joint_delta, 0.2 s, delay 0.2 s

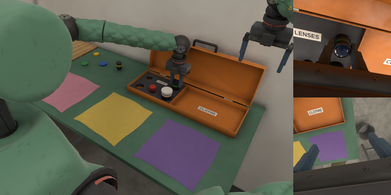R joints 115 51 -96 105 -72 99 -126, 732 -267 339, 0 0 -100, 0 -100 0, 110. L joints 93 31 -98 92 92 -83 60, 840 74 53, 0 0 -100, 0 -100 0, 35. Torso joints 543. Camera -16 -333 714, 64 44 -63, 57 -82 1

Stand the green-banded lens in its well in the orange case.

L495500499500496504501495
